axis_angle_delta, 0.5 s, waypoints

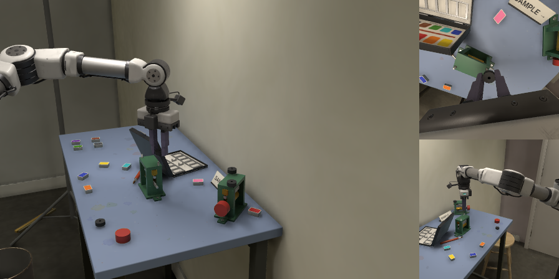R 796 27 145, 0 0 -100, 49 -87 0, 24. Base. Camera 304 -1002 603, 51 79 -35, 84 -54 0

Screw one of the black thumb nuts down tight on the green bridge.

position: 0.0 0.0 0.0; rotation: 0.00 0.00 1.00 64.5; gripper: 0.1
